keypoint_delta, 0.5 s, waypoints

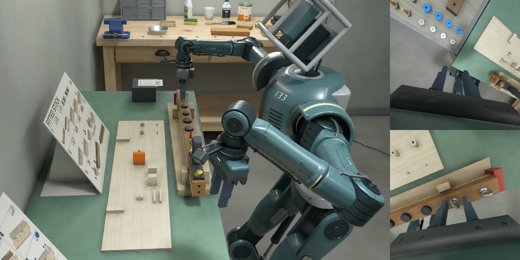R -27 749 1741, 0 100 -1, 4 1 100, 34. L 75 620 855, -14 99 5, -38 -10 92, 36. Base. Camera 1733, 1 47 88, 100 -3 0

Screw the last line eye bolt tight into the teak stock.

R500500500504500514497500486 L500500500
